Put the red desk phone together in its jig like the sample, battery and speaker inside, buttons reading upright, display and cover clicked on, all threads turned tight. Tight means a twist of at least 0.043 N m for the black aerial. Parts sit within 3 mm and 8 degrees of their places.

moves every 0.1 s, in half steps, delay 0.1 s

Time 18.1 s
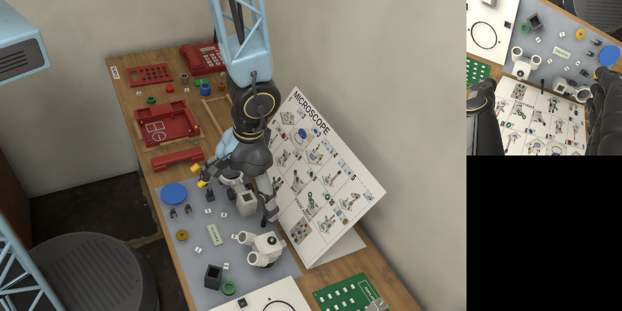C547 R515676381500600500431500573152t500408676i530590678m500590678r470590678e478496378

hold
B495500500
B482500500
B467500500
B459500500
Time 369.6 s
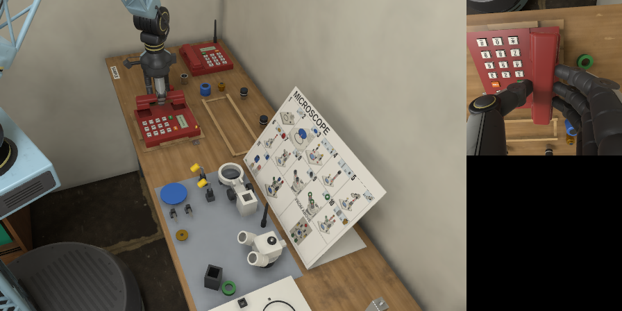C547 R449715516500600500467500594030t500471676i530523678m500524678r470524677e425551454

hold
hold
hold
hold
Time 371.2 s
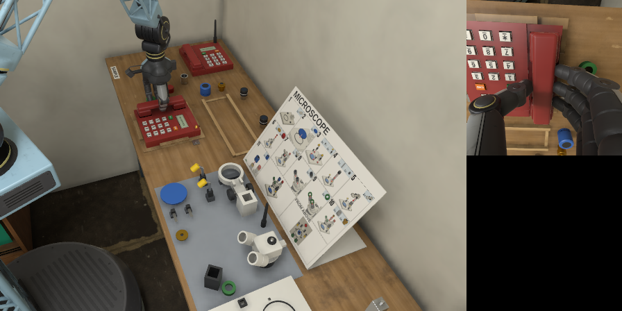C547 R449722517499600500463500593030t500471676i530523678m500524678r470524678e427555458

R500508500
R500510500
hold
R500502500
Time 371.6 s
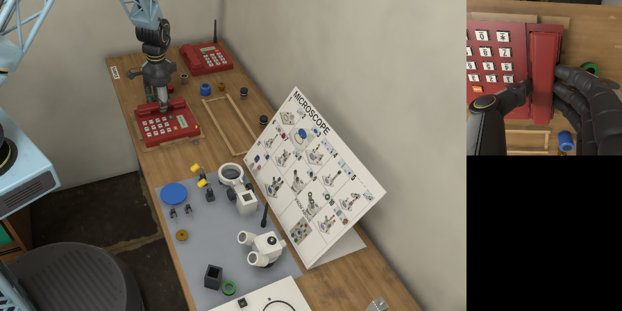C547 R449724517499600500463500593030t500471676i530523678m500524678r470524678e428556459

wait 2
R500502500t500506498i500496499m500497499r500497499
Rt500502500i500499500m500499500r500499500
Rt500499500i500501500m500501500r500501500
hold
Rt500499500i500501500m500501500r500501500
Rt500499500i500501500m500501500r500501500
Rt500496500i500504500m500504500r500504500
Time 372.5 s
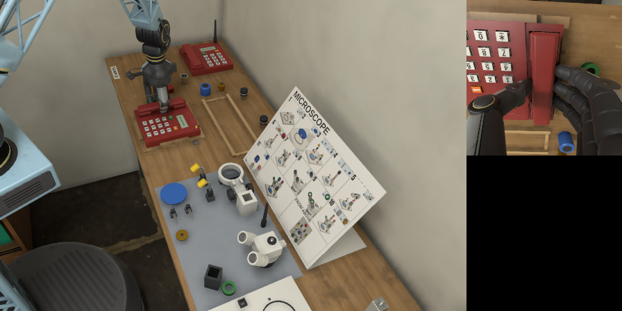C547 R449724517500600500463500593033t500469676i530525678m500525678r470526678e428556459

Rt500493500i500508500m500508500r500508500
Rt500492500
Rt500492500
Rt500494500
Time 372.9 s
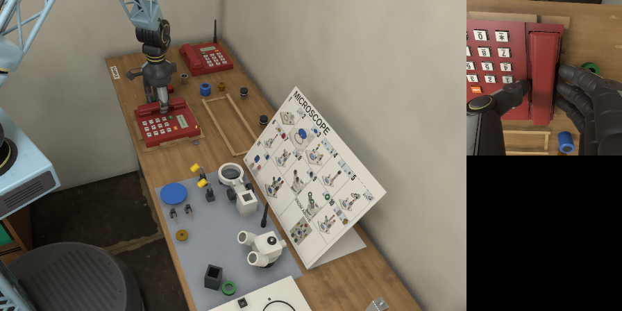C547 R449724517500600500463500593047t500462676i530532678m500533678r470533678e428556459

Ri500501500
R500496500i500501500
R500482500t500499500
R500470500t500503500
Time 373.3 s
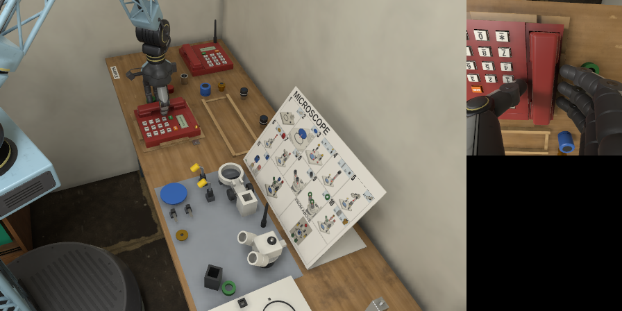C547 R449723517499600500463500593051t500459676i530533678m500533678r470533678e427555459

R501464498t500505500
R499468498
R498482499
hold
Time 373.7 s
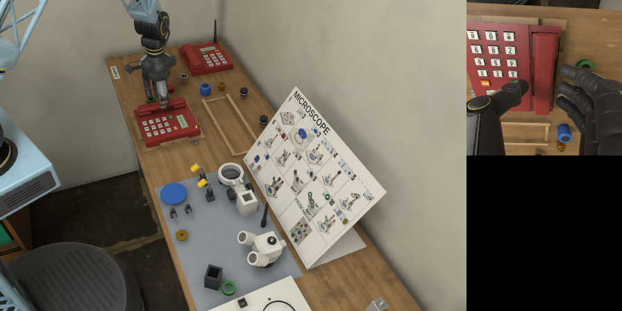C547 R449717517500600500463500593047t500463676i530533678m500533678r470533678e425552455

hold
hold
R507474492500504500500t500502500i500497500m500497500r500498500
R515452479500510500500t500506500i500495500m500494500r500495500
